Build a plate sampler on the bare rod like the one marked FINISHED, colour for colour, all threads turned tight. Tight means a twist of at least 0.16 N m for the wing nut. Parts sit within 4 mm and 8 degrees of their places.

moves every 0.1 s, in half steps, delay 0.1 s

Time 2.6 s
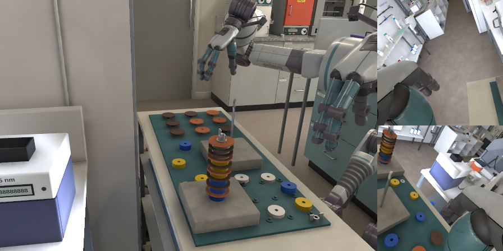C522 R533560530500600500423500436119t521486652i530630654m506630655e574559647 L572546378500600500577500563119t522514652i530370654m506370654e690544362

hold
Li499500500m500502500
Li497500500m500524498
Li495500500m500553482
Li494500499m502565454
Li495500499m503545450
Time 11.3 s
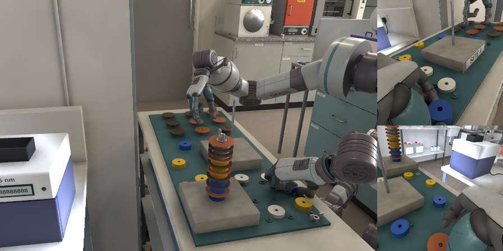C522 R522604531531591471432500427043t522514654i522602655m508554593e588611641 L576618434513591540592504461021t524471634i525415635m508445593e697602369

L498498499t500498499i500502499m500501496
L498494499t501496499i501504499
L500486500m500500496
L502478501m500500496
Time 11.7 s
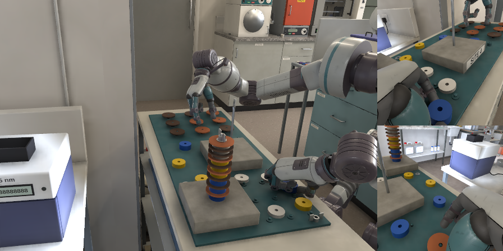C522 R522604531531591471432500427043t522514654i522602655m508554593e588611641 L576617434513591540592504462020t524471633i526415635m508446589e697601369

L499466502t500497499i500504499m500500496e490478493
L491442506m501500496e476468493
L479422512m501500496e462460495
L462416522500488500500
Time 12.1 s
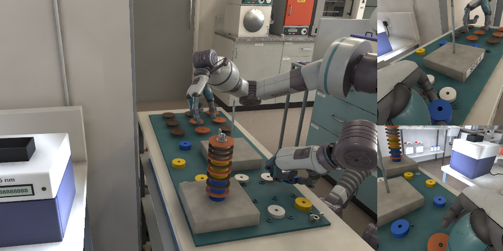C522 R522604531531591471432500427043t522514654i522602655m508554593e587611641 L575608434513591540592504461019t524470633i525415635m509446584e695598368

L450420533500476500500m500499498
L439422542500470500500
L433418546500470500500
L433416551500470500500
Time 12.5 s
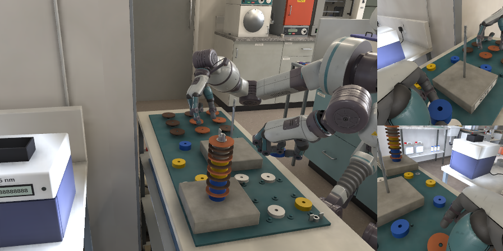C522 R522604531531591472432500427043t522514654i522602655m508554593e587610641 L564592441507591542597503476019t525470633i525415635m509445581e684589369

L438414554499470502500e428440516
L442414559499470502500e431438518
L448414561499472502500e430434524
L452418562499472502500e432436528
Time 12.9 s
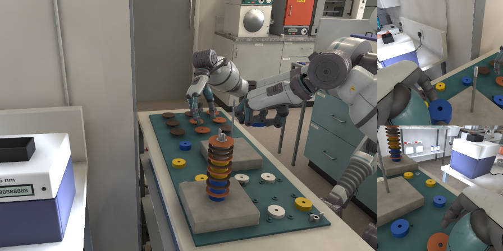C522 R522604531531591472432500427043t522514654i522602655m508554593e587610641 L551574453499591542600503497020t525470633i525415635m509445581e669577372

L456426562500472503500e435440530
L465452564500480503500e441456532
L475478560e453476528
L484500540
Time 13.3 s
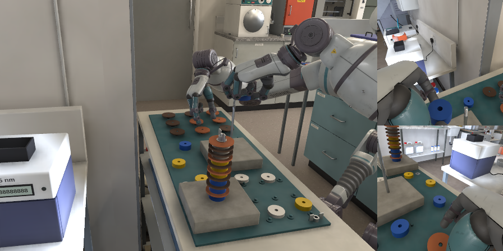C522 R522604531531591472432500427043t522514654i522602655m508554593e587611641 L543562466492591542599503512020t525470633i525415635m509445581e655566378

L490508515
L494510498
L495508497
hold
